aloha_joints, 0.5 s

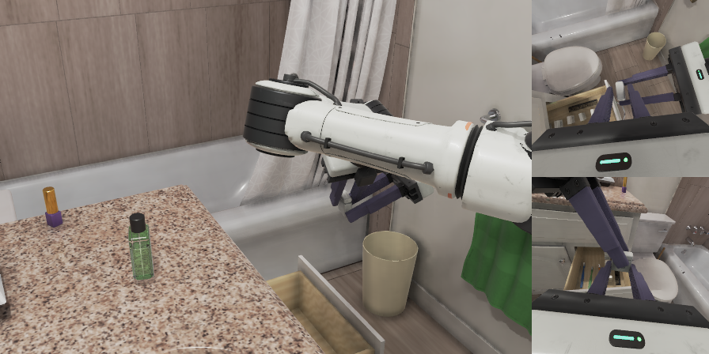R joints 47 11 -52 58 -80 48 -70, 588 99 304, 19 88 -43, 98 -21 0, 41. L joints 93 35 -111 100 -122 50 70, 587 109 338, 52 -18 -83, -21 -97 8, 34. Torso joints 326. Camera -261 713 900, 80 -40 -45, -45 -89 0
[1.621, 0.611, -1.933, 1.750, -2.129, 0.880, 1.224, 0.27, 0.826, 0.191, -0.911, 1.009, -1.399, 0.836, -1.222, 0.32, 0.326]

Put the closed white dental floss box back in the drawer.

[1.620, 0.610, -1.933, 1.749, -2.130, 0.880, 1.224, 0.00, 0.826, 0.191, -0.910, 1.008, -1.399, 0.837, -1.223, 0.24, 0.326]
